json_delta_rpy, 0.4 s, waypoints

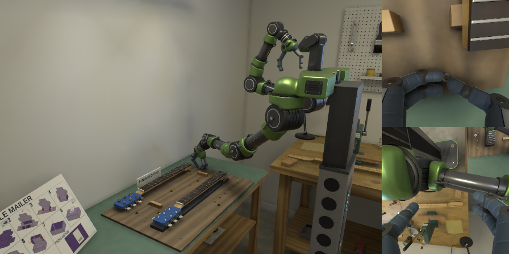R 222 -275 1547, -17 4 -98, 99 0 -17, 90, tips 0 -54 146, 12 53 147, -12 53 147. L 713 -110 872, 6 -2 -100, 98 -16 6, 5, tips 0 12 130, 12 -11 131, -12 -11 131. Base. Camera -280 1441 1672, 54 -79 -27, -82 -57 1

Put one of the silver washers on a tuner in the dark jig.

{"right": {"position": {"x": 0.0, "y": -0.1, "z": -0.1}, "thumb": {"thumb_x": 0.0, "thumb_y": -0.3, "thumb_z": 0.0}, "index": {"index_x": 0.0, "index_y": -0.4, "index_z": 0.0}, "middle": {"middle_x": 0.0, "middle_y": -0.4, "middle_z": 0.0}}, "left": {"position": {"x": -0.2, "y": 0.0, "z": -0.7}, "grip": 0.00, "thumb": {"thumb_x": 0.0, "thumb_y": -4.8, "thumb_z": -2.4}, "index": {"index_x": 0.0, "index_y": 3.6, "index_z": -1.2}, "middle": {"middle_x": 0.0, "middle_y": 3.9, "middle_z": -1.0}}, "base": {"forward": -0.1, "left": 0.1, "turn_left": 0.0}}
